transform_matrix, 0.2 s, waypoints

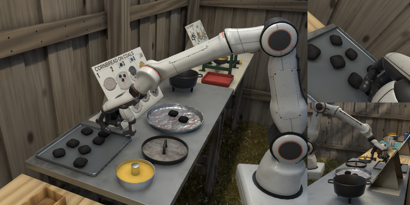R 664 -84 53, -1 -1 -100, 97 -23 -1, 29, tips 23 31 156, 23 102 157, 9 61 105, -14 57 94, -31 56 85. Base. Camera 437 864 638, 8 -91 -42, -99 -10 2
matrix: 0.227 0.974 -0.009 0.664 0.974 -0.227 -0.010 -0.084 -0.012 -0.006 -1.000 0.053; gripper: 0.029; thumb: 0.023 0.031 0.156; index: 0.023 0.102 0.157; middle: 0.009 0.061 0.105; ring: -0.014 0.057 0.094; little: -0.031 0.056 0.085
base: 0.000 0.000 0.000

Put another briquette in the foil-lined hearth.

matrix: 0.202 0.979 -0.005 0.695 0.979 -0.202 0.001 -0.040 0.000 -0.005 -1.000 0.051; thumb: 0.023 0.031 0.155; middle: 0.009 0.062 0.106; little: -0.030 0.056 0.085
